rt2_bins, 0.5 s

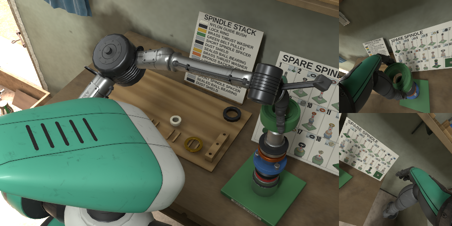R 468 -407 404, 2 0 -100, 100 3 2, 96, tips 15 -12 123, 21 106 124, 4 106 125, -13 107 122, -28 104 102. L 487 -129 340, 12 -19 -98, -88 -48 -2, 82, tips 15 2 125, 23 -94 125, 5 -95 126, -10 -43 55, -22 -42 51. Base. Camera -149 -341 1050, 51 44 -74, 61 -79 -5

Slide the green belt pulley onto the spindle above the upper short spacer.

0 128 128 128 128 128 128 0 128 128 128 128 128 128 128 128 128 128 128 128 128 128 128 126 126 114 128 128 128 76 127 129 128 128 128 128 128 128 128 128 128 128 128 128 128 128 128 128
